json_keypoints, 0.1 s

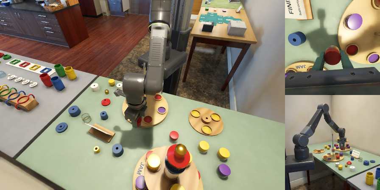R 565 242 98, 1 0 -100, -96 -27 -1, 40. Base. Camera 800 498 626, -51 -48 -72, -66 75 -3
{"arm": {"points": [564.2, 241.5, 218.0, 594.1, 249.8, 98.2, 536.0, 233.2, 97.8]}, "base": [0.0, 0.0, 0.000]}

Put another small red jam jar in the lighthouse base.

{"arm": {"points": [518.4, 242.8, 217.8, 540.5, 252.8, 97.7, 495.7, 232.0, 97.9]}}
